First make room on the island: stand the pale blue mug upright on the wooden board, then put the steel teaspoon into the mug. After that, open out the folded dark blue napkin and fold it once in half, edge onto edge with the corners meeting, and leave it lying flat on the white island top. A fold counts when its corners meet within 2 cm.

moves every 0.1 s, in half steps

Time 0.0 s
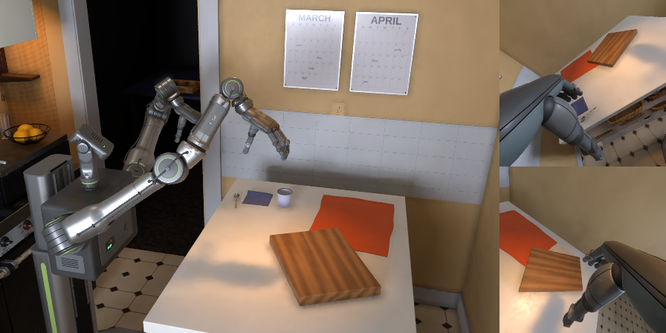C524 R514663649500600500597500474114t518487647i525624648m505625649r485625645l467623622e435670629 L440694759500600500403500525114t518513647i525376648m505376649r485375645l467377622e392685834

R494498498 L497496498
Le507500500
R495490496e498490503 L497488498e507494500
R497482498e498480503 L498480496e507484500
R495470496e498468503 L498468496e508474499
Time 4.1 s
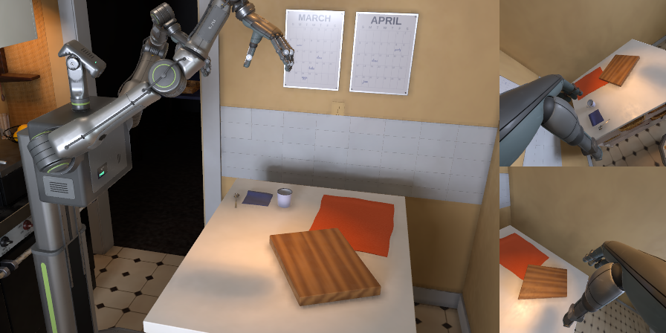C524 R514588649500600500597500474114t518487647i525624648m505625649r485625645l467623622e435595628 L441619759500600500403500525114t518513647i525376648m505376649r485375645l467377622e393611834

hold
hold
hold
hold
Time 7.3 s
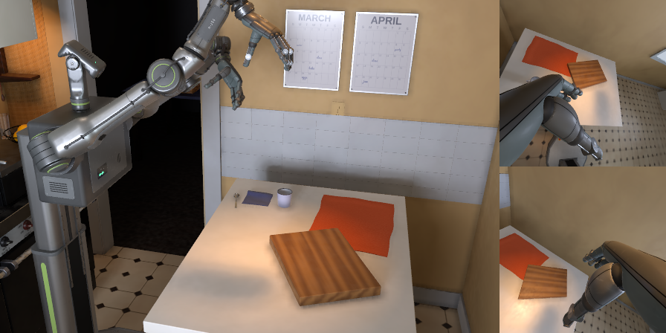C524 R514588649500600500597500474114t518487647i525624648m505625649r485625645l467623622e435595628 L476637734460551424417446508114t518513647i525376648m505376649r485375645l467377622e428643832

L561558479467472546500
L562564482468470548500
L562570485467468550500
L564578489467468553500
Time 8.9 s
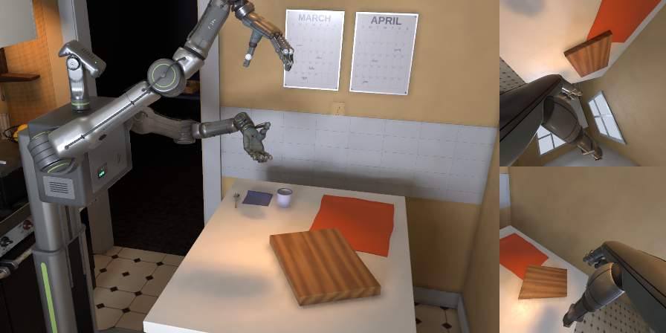C524 R514588649500600500597500474114t518487647i525624648m505625649r485625645l467623622e435595628 L522684733540454421498413550114t518513647i525376648m505375649r485375645l467377622e424706822

L535444510468462506500
L529438515466464504500
L525436520465466503500
L519434522460468502500
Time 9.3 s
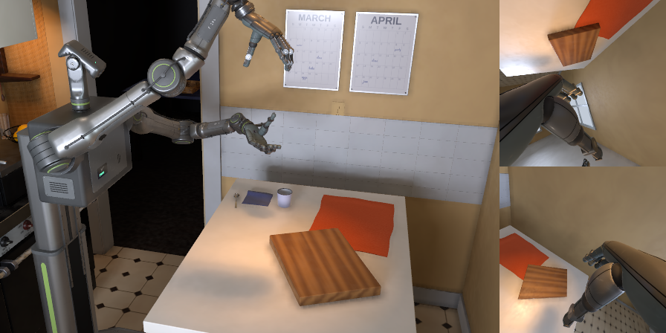C524 R514588649500600500597500474114t518487647i525624648m505625649r485625645l467623622e435595628 L528675736554443438490423562114t518513647i525376648m505375649r485375645l467377622e422706822

L513434525459470501500
L507434530456470499500
L502432534456472499500
L496432538451474498500
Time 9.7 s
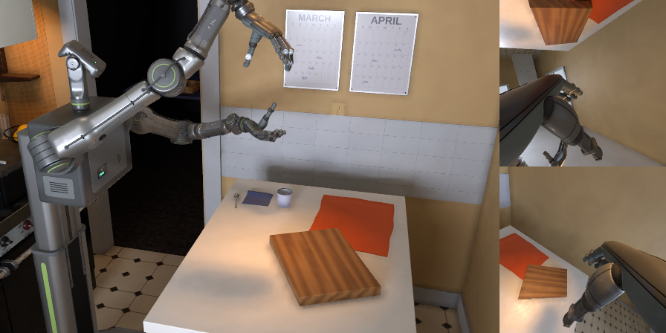C524 R514588649500600500597500474114t518487647i525624648m505625649r485625645l467623622e435595628 L531663744564430467477442578114t518513647i525376648m505375649r485375645l467377622e420707823

L491434541451478498500
L484436543448480495500
L477436546449480494500
L472436546448482492500
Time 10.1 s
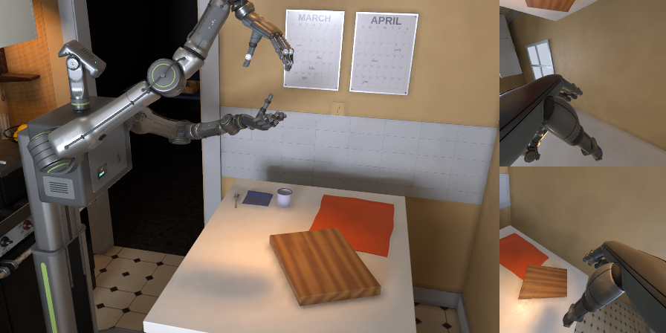C524 R514588649500600500597500474114t518487647i525624648m505625649r485625645l467623622e435595628 L529652753564424497466467588114t518513647i525376648m505375649r485375645l467377622e418707824

L463434545447486490500
L453428542447488487500
L440420535448490482500
L428410528452492481500
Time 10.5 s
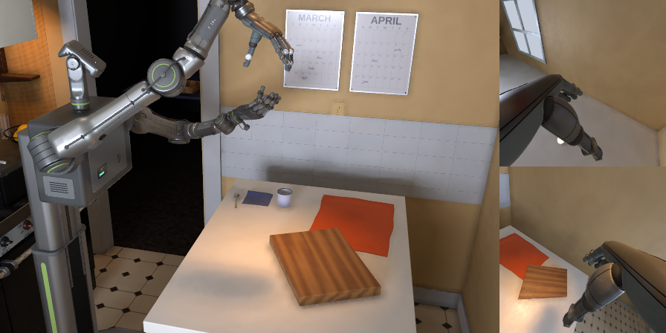C524 R514588649500600500597500474114t518487647i525624648m505625649r485625645l467623622e435595628 L521640762559423524459497591114t518513647i525376648m505375649r485375645l467377622e417707825

L417404519454496477500
L412402513457496480500
L417412509461494485500
L441434508468492498500
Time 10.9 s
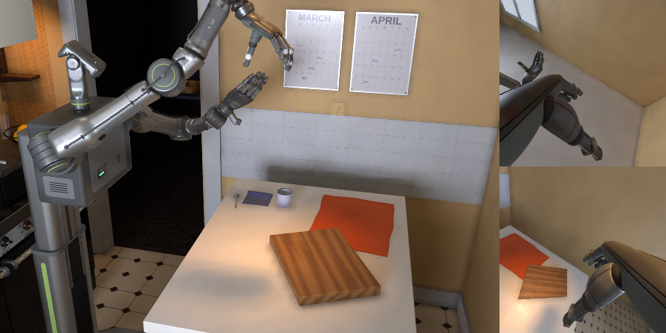C524 R514588649500600500597500474114t518487647i525624648m505625649r485625645l467623622e435595628 L508626766550426544457523587114t518513647i525376648m505375649r485375645l467377622e419703826

L474466505480488510500
L504494501490488520500
L524514498498488526500
L535526494502490530500
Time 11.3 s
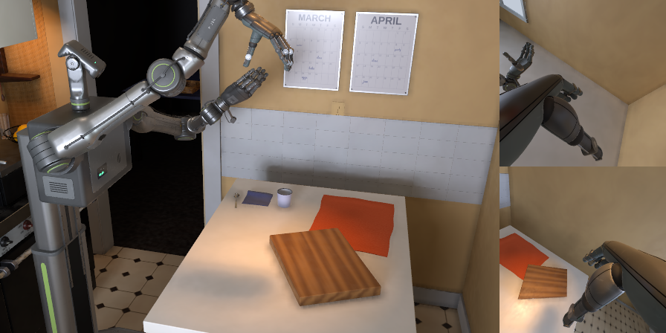C524 R514588649500600500597500474114t518487647i525624648m505625649r485625645l467623622e435595628 L508625767554434552450525583114t518513647i525376648m505375649r485375645l467377622e424702823

L539532489508492532500
L536534482510496533500
L534534478511498531500
L533536477511502531500
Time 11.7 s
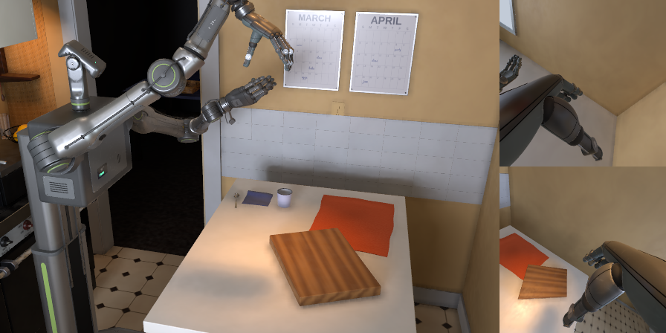C524 R514588649500600500597500474114t518487647i525624648m505625649r485625645l467623622e435595628 L516632764564443551443509582114t518513647i525376648m505375649r485375645l467377622e428703820

L536538477510502533500
L539544479508504536500
L545554484502506537500
L553566493491506541500
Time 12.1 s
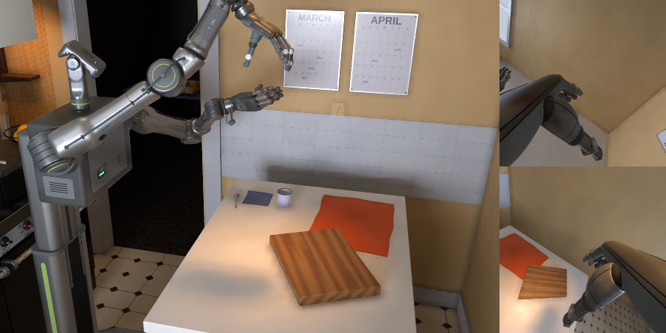C524 R514588649500600500597500474114t518487647i525624648m505625649r485625645l467623622e435595628 L524641761576456548444495583114t518513647i525376648m505375649r485375645l467377622e432704818

L568586507477504546500
L578604523461502551500
L583618534448498554500
L576622539441492553500
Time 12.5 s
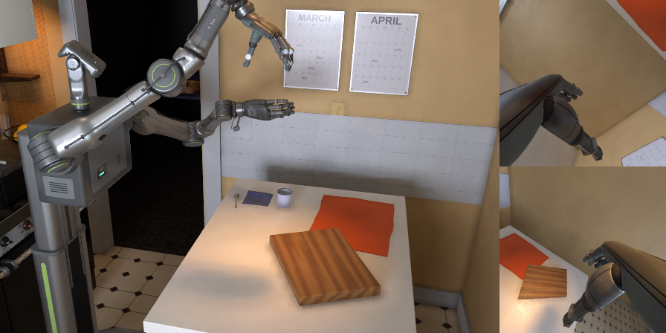C524 R514588649500600500597500474114t518487647i525624648m505625649r485625645l467623622e435595628 L538660766584490554446498584114t518513647i525376648m505375649r485375645l467377622e435706814

L565622537441488550500
L554618534441486548500
L544616529442486546500
L536612522443484544500
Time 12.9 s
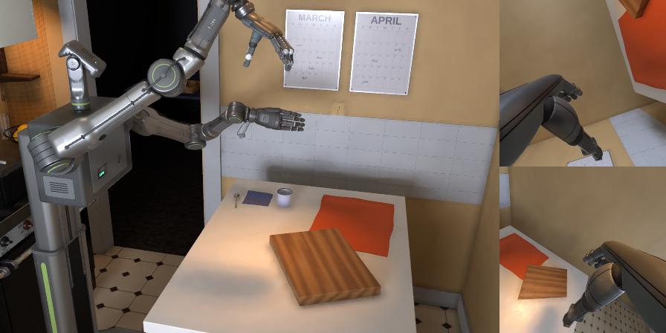C524 R514588649500600500597500474114t518487647i525624648m505625649r485625645l467623622e435595628 L547682772576531557438510578114t518513647i525376648m505375649r485375645l467377622e437708811

L528608519445482541500
L522602514448482538500
L515596509451482538500
L509592505452482536500
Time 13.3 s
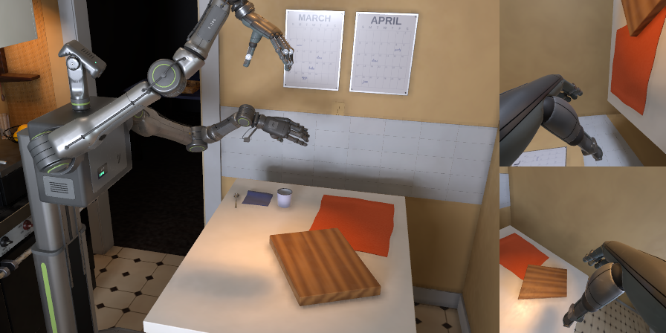C524 R514588649500600500597500474114t518487647i525624648m505625649r485625645l467623622e435595628 L551702774560563550427516567114t518513647i525376648m505375649r485375645l467377622e439710808

L504586501456480534500
L501580498457480533500
L498574496460480532500
L496568495462482529500
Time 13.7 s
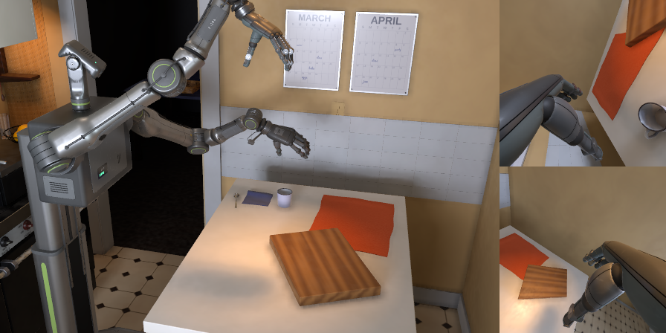C524 R514588649500600500597500474114t518487647i525624648m505625649r485625645l467623622e435595628 L551717773540584537417516553114t518513647i525376648m505375649r485375645l467377622e441711805

L493562492465482529500
L492556491468484526500
L490550490469484524500
L490546490472484524500
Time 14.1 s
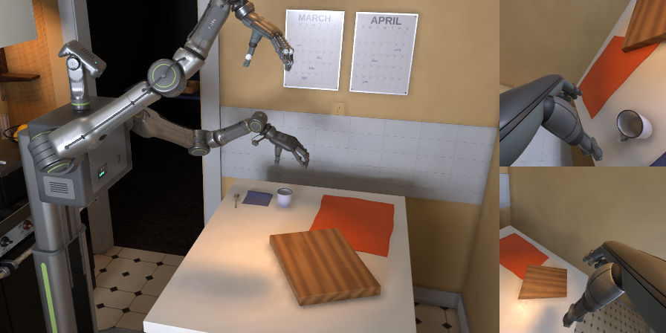C524 R514588649500600500597500474114t518487647i525624648m505625649r485625645l467623622e435595628 L549727772524594523410512542114t518513647i525376648m505375649r485375645l467377622e442712803

L491540488474484520500
L491536488477486520500
L490532490479488517500
L490528490482488517500
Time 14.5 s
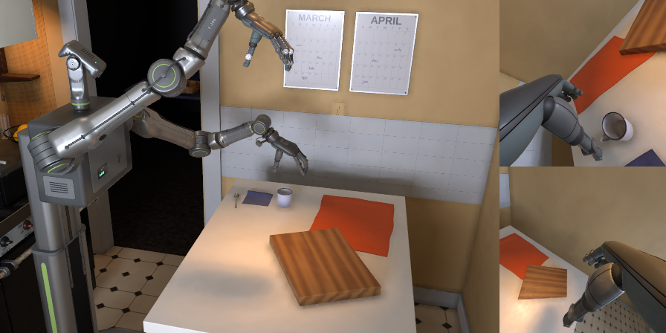C524 R514588649500600500597500474114t518487647i525624648m505625649r485625645l467623622e435595628 L548734769511599511406507533114t518513647i525376648m505375649r485375645l467377622e443713801

L490524490483490515500
L492520491486490512500
L492516491489492511500
L493512492490494510500
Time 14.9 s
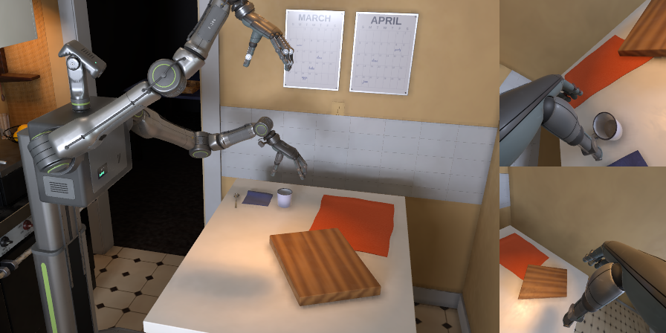C524 R514588649500600500597500474114t518487647i525624648m505625649r485625645l467623622e435595628 L546738768504600504404503528114t518513647i525376648m505375649r485375645l467377622e444713800

L493508492492494507500
L494504495494496505500
L495502496
hold
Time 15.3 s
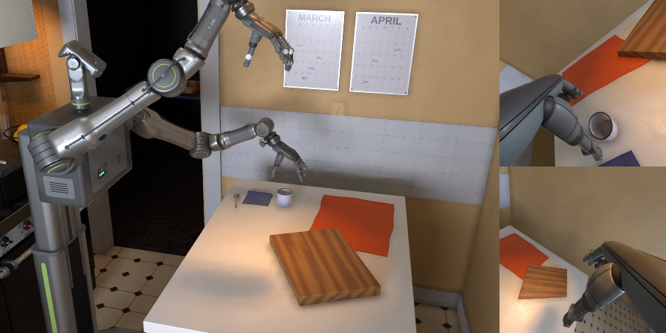C524 R514588649500600500597500474114t518487647i525624648m505625649r485625645l467623622e435595628 L546739767500600500403500526114t518513647i525376648m505375649r485375645l467377622e444714799

hold
hold
hold
L494496498
